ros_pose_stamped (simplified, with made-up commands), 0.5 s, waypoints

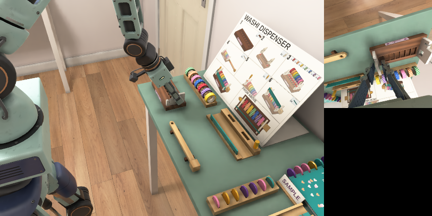R 516 179 51, 49 0 -87, 1 100 0, 24. Base. Camera 212 -503 672, 25 70 -67, 94 -34 0
pose: {position: {x: 0.5156, y: 0.1789, z: 0.0515}, orientation: {x: 0.003, y: 0.968, z: -0.001, w: 0.252}}
gripper: {position: 0.0244}
base: {forward: 0.0000, left: 0.0000, turn_left: 0.000}

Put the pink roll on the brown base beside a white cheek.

pose: {position: {x: 0.5153, y: 0.1789, z: 0.0736}, orientation: {x: 0.008, y: 0.967, z: 0.001, w: 0.255}}
gripper: {position: 0.0235}
base: {forward: 0.0001, left: 0.0001, turn_left: 0.000}
